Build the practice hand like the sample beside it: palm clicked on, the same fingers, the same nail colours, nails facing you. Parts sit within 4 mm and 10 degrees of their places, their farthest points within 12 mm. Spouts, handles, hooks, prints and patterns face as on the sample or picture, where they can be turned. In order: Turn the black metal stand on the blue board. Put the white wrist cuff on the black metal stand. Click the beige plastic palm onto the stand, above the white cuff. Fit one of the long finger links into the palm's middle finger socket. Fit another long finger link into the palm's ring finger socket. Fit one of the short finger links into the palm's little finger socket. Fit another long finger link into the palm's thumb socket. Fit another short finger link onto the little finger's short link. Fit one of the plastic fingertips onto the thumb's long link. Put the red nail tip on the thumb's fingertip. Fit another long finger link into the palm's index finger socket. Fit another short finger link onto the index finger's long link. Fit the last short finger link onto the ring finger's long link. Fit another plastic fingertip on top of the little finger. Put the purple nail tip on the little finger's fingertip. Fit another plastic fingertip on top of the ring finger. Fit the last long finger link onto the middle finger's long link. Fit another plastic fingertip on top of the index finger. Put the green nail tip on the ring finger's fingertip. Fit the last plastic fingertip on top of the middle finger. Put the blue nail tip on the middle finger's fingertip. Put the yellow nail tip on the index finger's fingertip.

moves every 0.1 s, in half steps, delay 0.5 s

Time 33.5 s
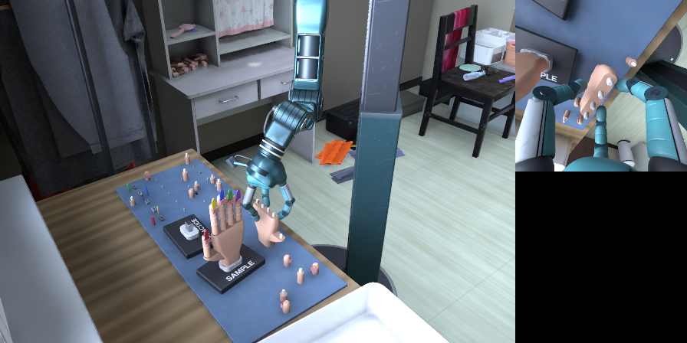C532 R501670474500600500582500557050t500467653i529517652m472516652e530632545

Rt500511500i491495500m509495500
Rt500505499i494496498m506496498
Rt500501500i499500500m501500500
Ri497498500m503498500
Rt500507498i493496498m507496498
Rt500516494i482490492m517490492
Rt500523490i475485485m525485485
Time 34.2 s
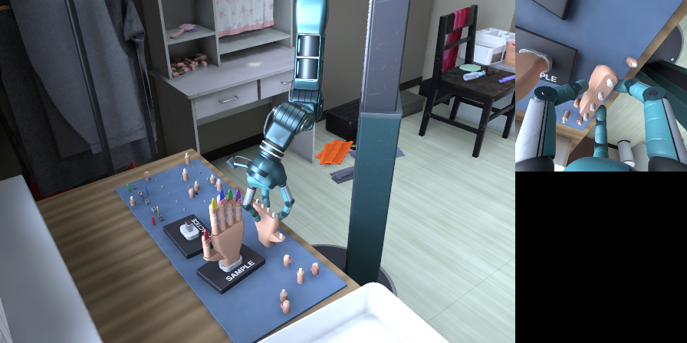C532 R501670474500600500582500557038t500473652i524514652m476514652e530632545

Rt500521490i478487486m522488487
Rt500521491i482490490m517490490
Rt500520492i486491492m514491492
Rt500519492i487492493m513492493
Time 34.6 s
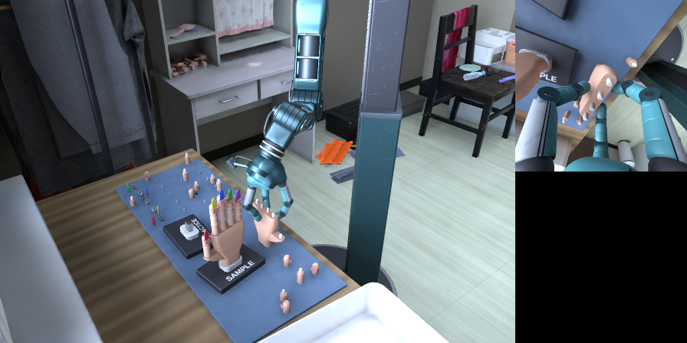C532 R501670474500600500582500557034t500473652i521512652m479512652e530632545

Rt500518492i488492493m512492493
R500488500t500518493i490492494m510492494
R500468500t500517493i490492494m510492494
R489452508i491492495m509492495
R468446525i491492495m509492495
R445448542i491492495m508492495
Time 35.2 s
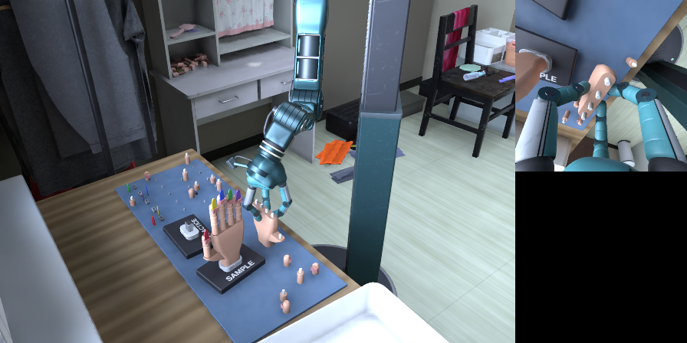C532 R501670474500600500582500557027t500473652i516509650m484509650e530632545

R427456555498500500500i492492495m508492495
R415466556498500502500i492492495m507492495
R405472543i493492495m507492495
R400478518500500502500i493491495m507491495
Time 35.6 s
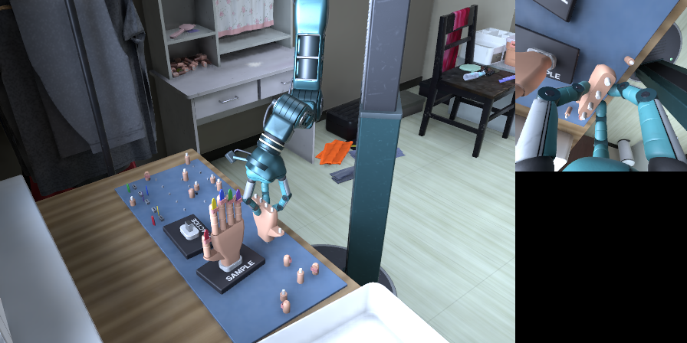C532 R499663475500600500582500557027t500473652i516509650m484509650e529631544

R396486492i494491495m506491495
R401494473498500502500i494491495m506491495
R414500466i494491495m506491495
R433506470499500504500i494490496m506490496
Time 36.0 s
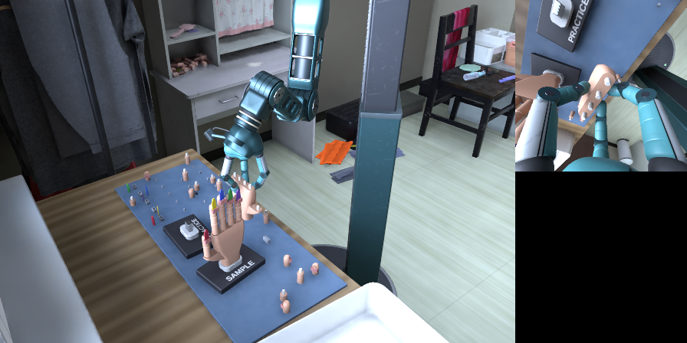C532 R486655485499600499582501557027t500473652i516509650m484509650e526632546

R453512477i494490495m506490495
R473516487i494490495m506490495
R491514494i494490495m506490495
R500510498i494490495m505490495
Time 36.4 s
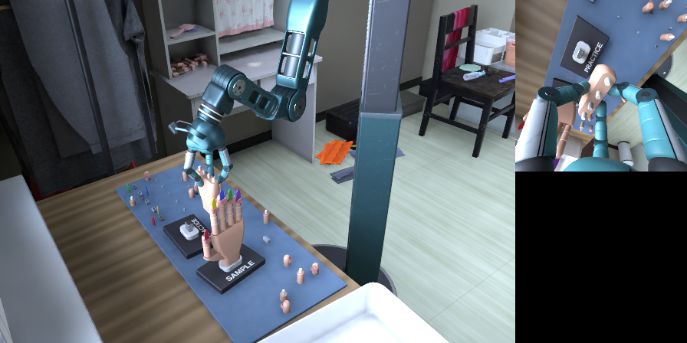C532 R464652485499600499582502557027t500473652i516509650m484509650e515628540

Rt500518492i495490495m505490495
Ri495490495m505490495
Rt500516493i488493493m512493493
hold
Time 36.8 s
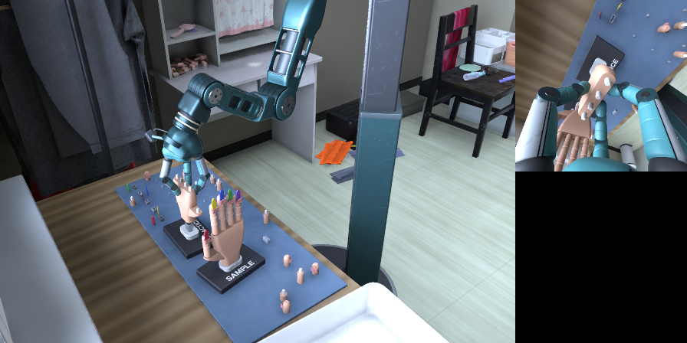C532 R452655480498600498582503557027t500473652i516509650m484509650e508624536

Rt500518492i486492492m514492492
Rt500519492
Ri485492492
hold
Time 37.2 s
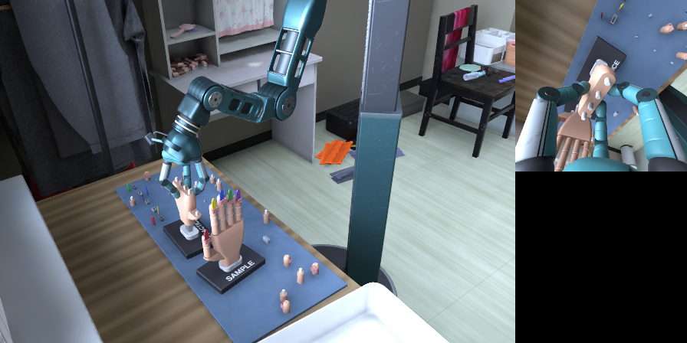C532 R452656480497600498582503557027t500473652i516509650m484509650e509625536

R500502500
R500508498498502500500
R500510498
R500508500
R500506500
R500508500
R500508500
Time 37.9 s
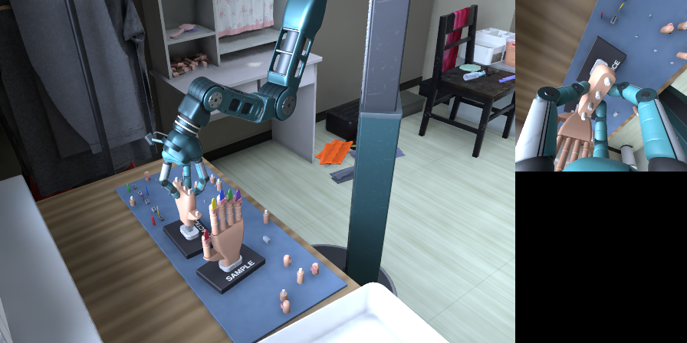C532 R452657479497600498582504557027t500473652i516509650m484509650e509625536

hold
hold
hold
hold
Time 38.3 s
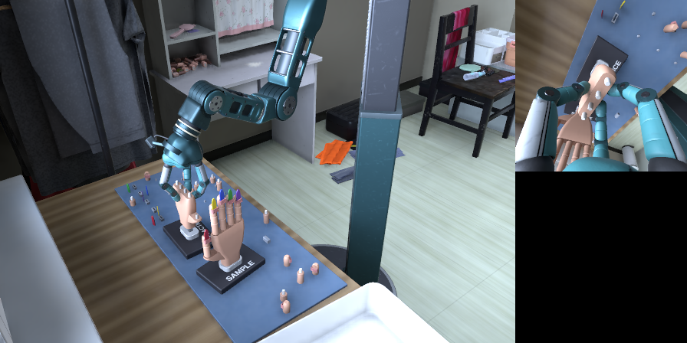C532 R452658479497600497582504557027t500473652i516509650m484509650e509625537

hold
R500508500t500522490i482490489m518490489
R500516500t500523490i481489488m519489488
R500522500
R500522500
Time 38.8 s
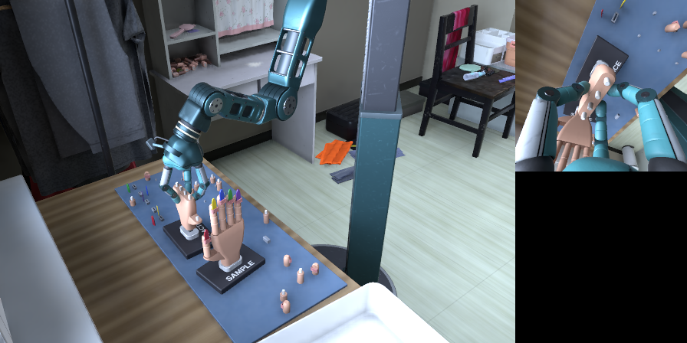C532 R452659479497600498582504557026t500473652i516509650m484509649e510625537

R500524500t500524489
R500530500
R500536500
R500540500
R498540498
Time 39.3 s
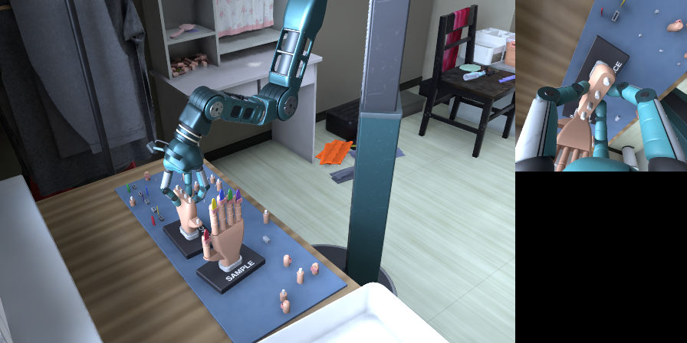C532 R452662479497600498582504557025t500472652i515509649m485509649e510626538

hold
R498538498
hold
R498536498t500519493i488493493m513493493
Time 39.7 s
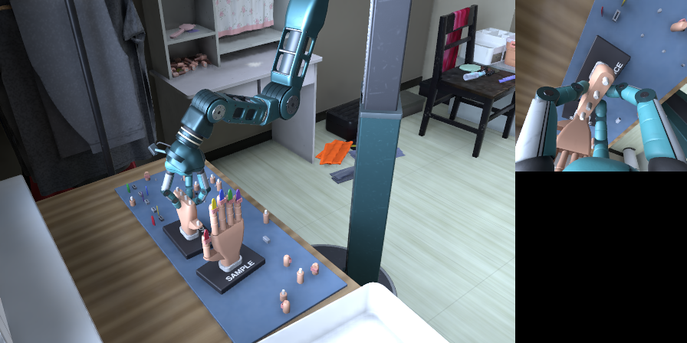C532 R452664480495600496582506556024t500471652i514508648m486508648e511626538

R498518498t500507498i496497498m504497498
R498502498t500499500i501500500m499500500
R498498498t500499500i501501500m499501500
hold
hold
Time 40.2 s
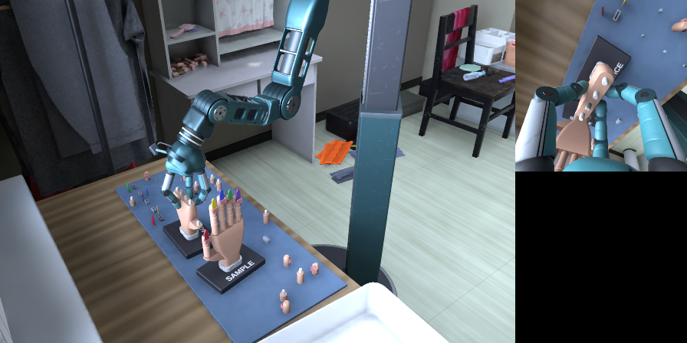C532 R452664480495600495582507556024t500471652i513508648m486508648e511626538

R500496500
R498480498
R498460498
R500438500
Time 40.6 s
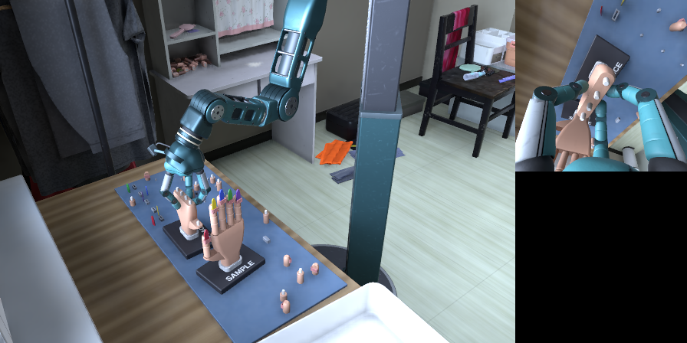C532 R452664479497600497582504557027t500469652i514508648m485509648e511626538

R500428500t500502500i502501501m497502501
R500452500i507504503m494504503
R500484502i508505503m492504503
Ri507504503m494504503
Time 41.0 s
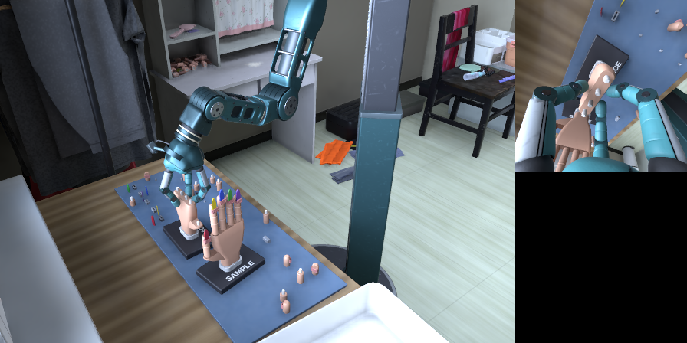C532 R452659479497600497582504557027t500469652i515509648m485509648e510625537

R500502500i505503502m496503502
hold
hold
R500486508t500505500i496497500m504498500
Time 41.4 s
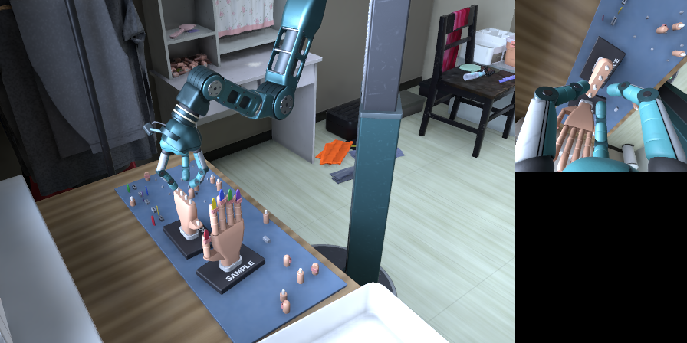C532 R452649479497600497582504557032t500471652i519511650m481511650e507623534

R500476520500504500500t500510500i491495500m508495500
R497482545500510500500t500502500i497498499m503498499
R494498571502514500500t500505498i492496497m508495497
R491510587502518498500t500503500i497498500m503498500
R490520596502520498500t500502500i499499500m501499500
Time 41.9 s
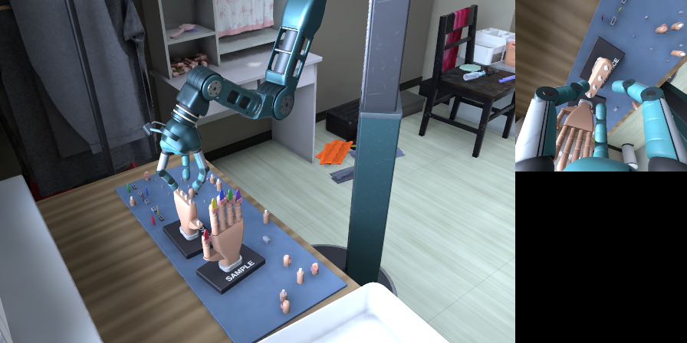C532 R452649479497600497582504557041t500471652i525514652m476514652e507623534

R492532593502522498500t500503499i496498498m504498498
R493542589502524498500t500501501i500500501m500500501
R494552583502526500500t500501500i498499500m501499500
R493558577502526500500t500499501i502501502m498501502
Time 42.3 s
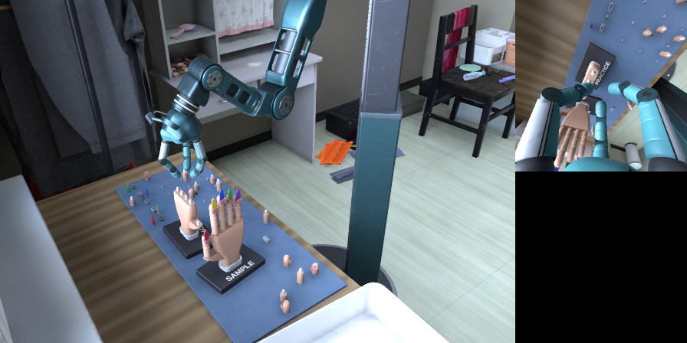C532 R451646489497600498586504551027t500477652i518510651m482510651e508625538

R492564573502526498500t500501500i499500500m501500500
R493566569502524498500t500504499i495497498m505497498
R494564562502522500500t500501500i499500500m501500500
R496556552502518500500t500499501i502501501m498501501
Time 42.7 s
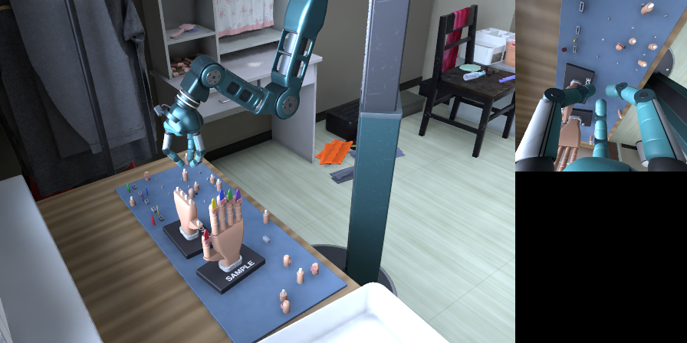C532 R450653509498600499593502537018t500481651i514508650m486508650e513630549

R497546537500514500500
R498538523500510500500
R498526511
R498516502
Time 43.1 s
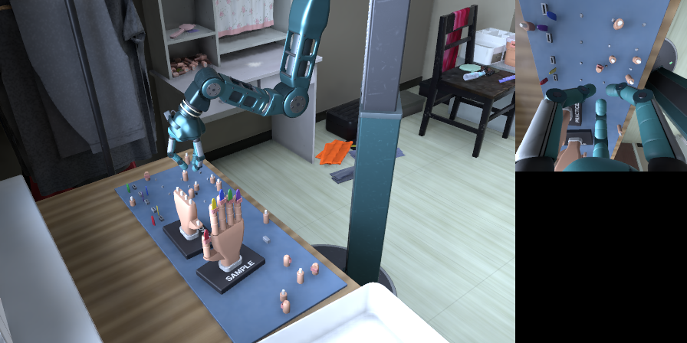C532 R448668527500600500599500516014t500483651i513507651m487507651e522633559

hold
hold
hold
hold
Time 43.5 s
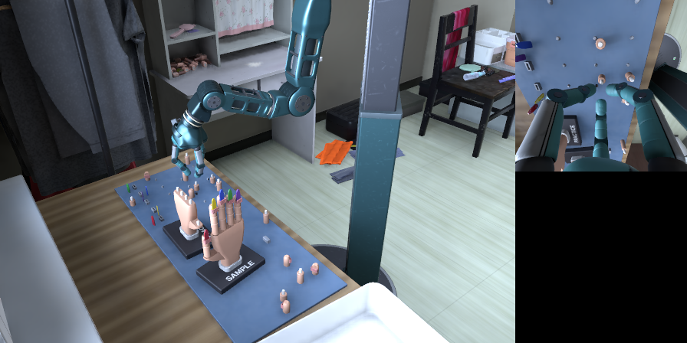C532 R448677534500600500600500507020t500482653i515509652m484509652e524633561

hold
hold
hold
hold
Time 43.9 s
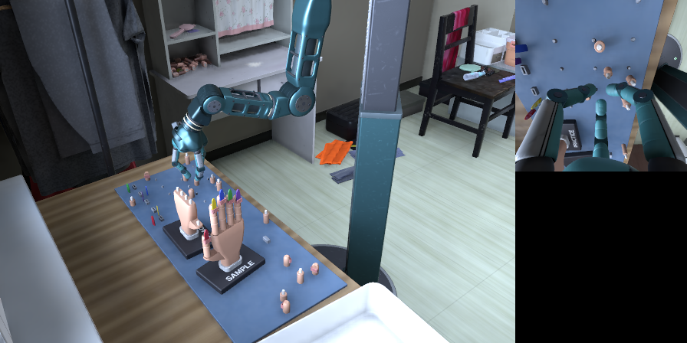C532 R448679534500600500600500507020t500482653i516509652m484509652e525633561

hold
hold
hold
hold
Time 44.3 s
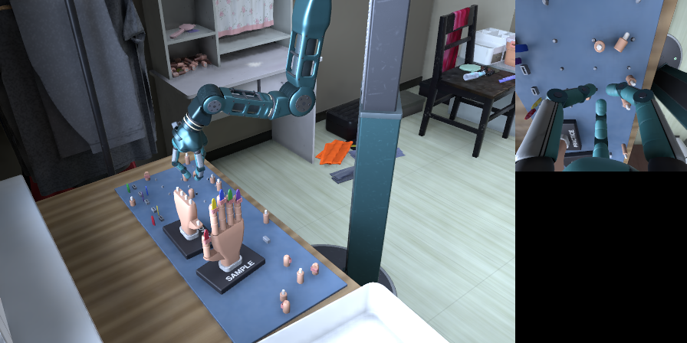C532 R448679534500600500600500507020t500482653i516509652m484509652e525633561

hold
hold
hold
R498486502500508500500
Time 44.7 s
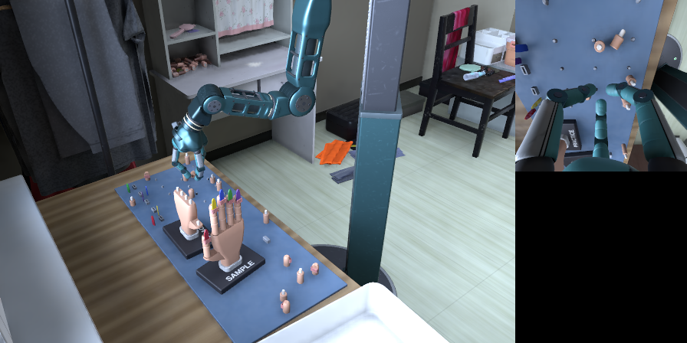C532 R448679534500600500600500507020t500482653i516509652m484509652e525633561

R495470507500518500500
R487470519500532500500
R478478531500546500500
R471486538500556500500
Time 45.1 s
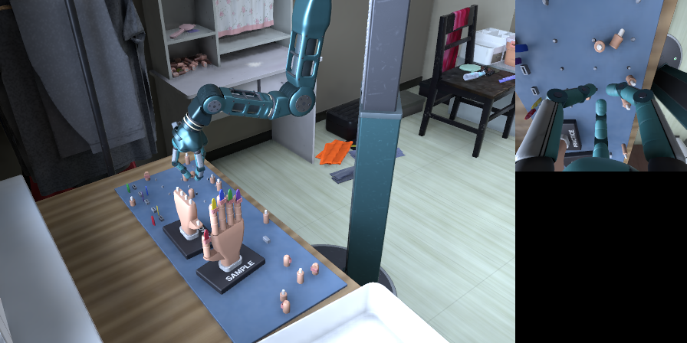C532 R448679534500600500600500507020t500482653i516509652m484509652e525633561

R467492541502558500500
R471498540502554500500
R474502534500548500500
R484510522500538500500
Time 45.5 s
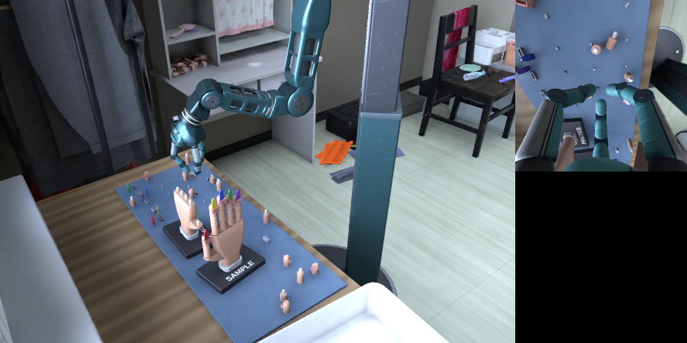C532 R446674536500600500600500494020t500482653i516509652m484509652e523633560

R493516514502528500500
R497516505502516500500
R498514500500508500500
hold
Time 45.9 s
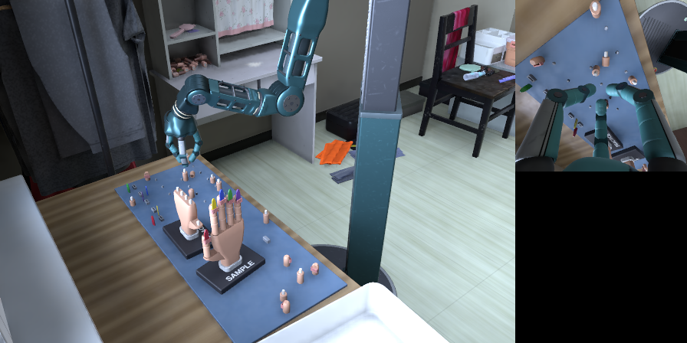C532 R440672544500600500589500454020t500482653i516509652m484509652e516632558

hold
hold
hold
hold
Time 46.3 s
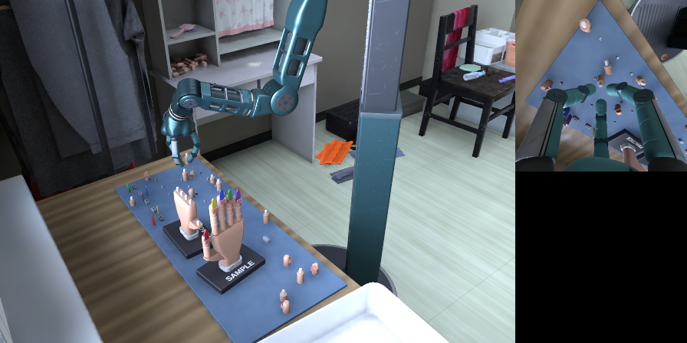C532 R438675548500600500576500435020t500482653i516509652m484509652e512631558

R502512500
R502524502502502500500
R502526502
R500524500
R500518500
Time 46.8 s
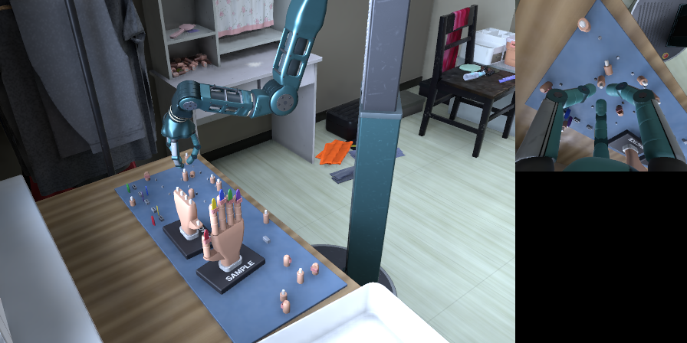C532 R437676548500600500575500434020t500482653i516509652m484509652e512631557

R500510500
R500504500
R500502500
hold
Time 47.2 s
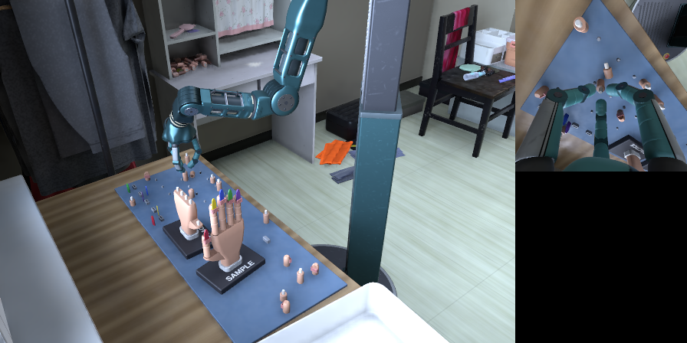C532 R438680548500600501575500434020t500482653i516509652m484509652e513631558

hold
hold
Rt500505500i496498500m504498500
hold
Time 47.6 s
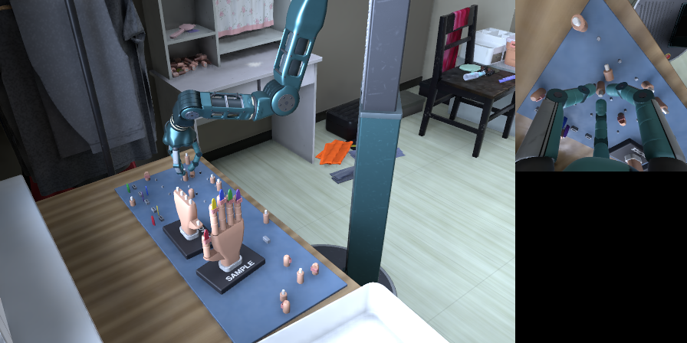C532 R438682548500600501575500434020t500482653i516509652m484509652e513631558

Rt500506500i496498500m504498500
Rt500505500i496498500m504498500
Rt500505500i496498500m504498500
Rt500505500i496498500m504498500
Rt500501500i496498500m501500500
Rt500503498i497498498m503498498
Rt500506496i493496495m508496495
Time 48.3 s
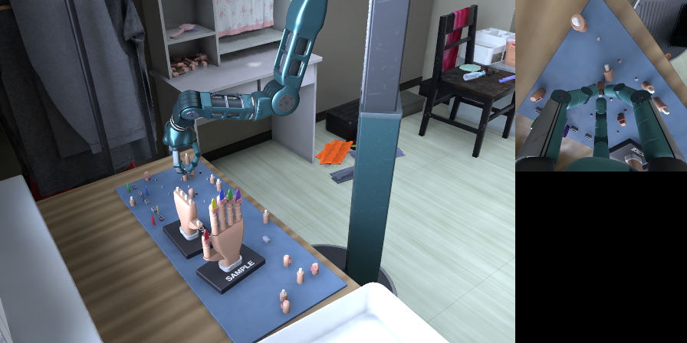C532 R438683548500600501575500434011t500487653i512507652m488507652e513631558

Rt500510495i490494493m512493493
hold
hold
R500478500t500508496i490494494
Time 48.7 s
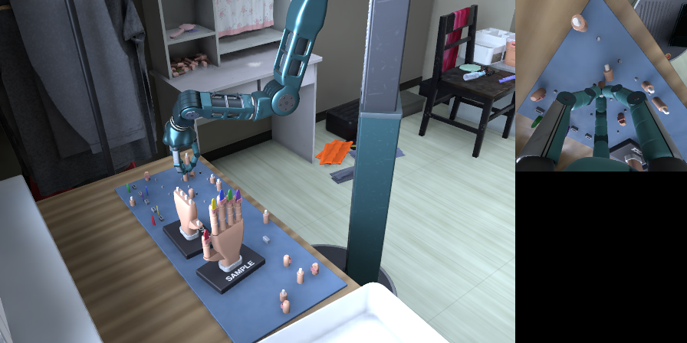C532 R438682548500600501575500434005t500491653i509505653m490506653e513631558

R501456496500498500500
R504438479500494502500
R508430456500488500500
R513428434500482498500
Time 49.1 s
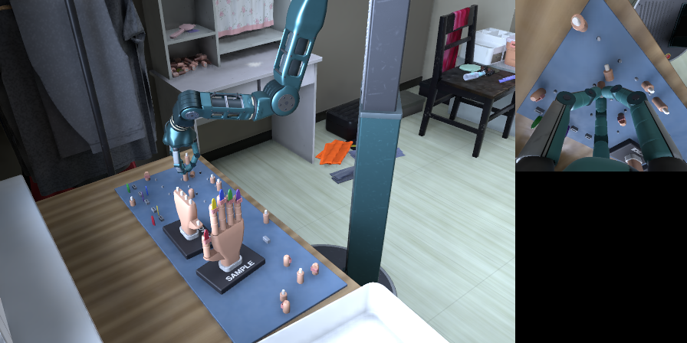C532 R438683548500600501575500434003t500492652i509505652m490505652e513631558

R515428420500476500500
R516430415500474500500
R517432413500474498500
R519438409500476498500
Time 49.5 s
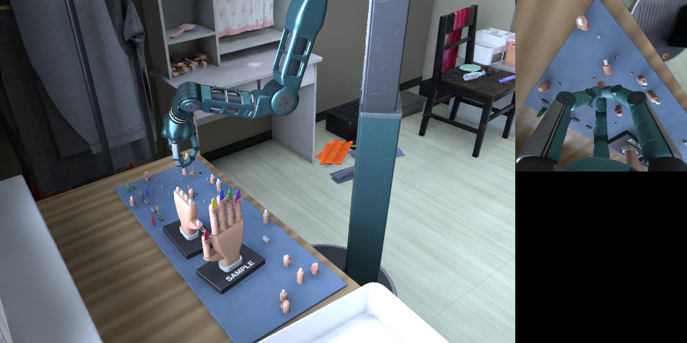C532 R438672545499600501577501436003t500492652i509505652m490505652e512630556

R518444405498476498500
R519454400498474498500
R521462398500474500500
R522472394500474500500
